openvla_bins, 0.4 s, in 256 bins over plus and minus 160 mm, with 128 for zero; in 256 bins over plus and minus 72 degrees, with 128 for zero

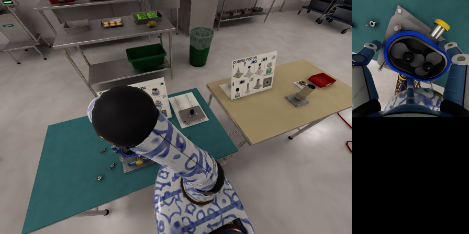R -241 159 693, 0 58 82, 94 -28 20, 129, tips 0 -73 146, 63 36 146, -63 36 146. Base. Head -20 54. Camera 809, 0 -58 -81

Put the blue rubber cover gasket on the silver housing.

128 125 130 128 128 128 232 128 128 128 128 128 128 128 128 128 128 128 128 128 128
